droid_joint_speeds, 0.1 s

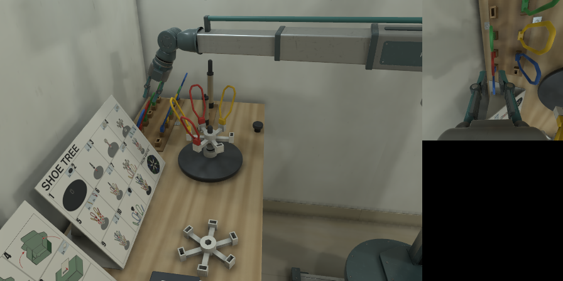R joints 12 85 221 222 6 -62 -104, 1021 -192 181, 41 0 -91, -91 1 -41, 24. Torso joints 705. Base. Camera 652 834 749, 12 -80 -59, -99 -14 -1

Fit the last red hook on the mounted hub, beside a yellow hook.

[0.00, -0.03, 0.007, 0.007, 0.00, 0.03, 0.00, 0.75, -0.001, 0.000, 0.000, 0.00]
